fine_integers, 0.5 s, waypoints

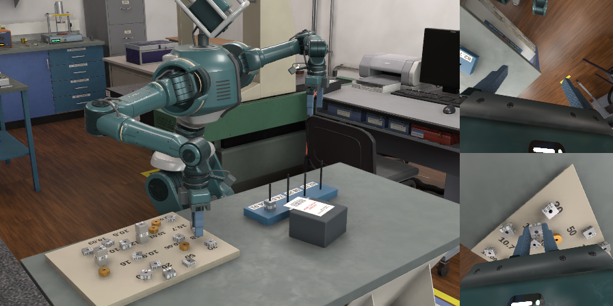R 284 -561 51, -1 -1 -100, 63 -78 0, 23. L 381 169 209, 0 0 -100, 0 100 0, 110. Base. Camera 879 -1665 678, -39 86 -32, 91 41 -1
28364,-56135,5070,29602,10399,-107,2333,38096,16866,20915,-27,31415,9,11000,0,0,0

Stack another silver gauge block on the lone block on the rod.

33880,-45291,13519,28612,12923,-151,1848,38098,16884,20925,-26,31412,4,11000,-9,-14,-1
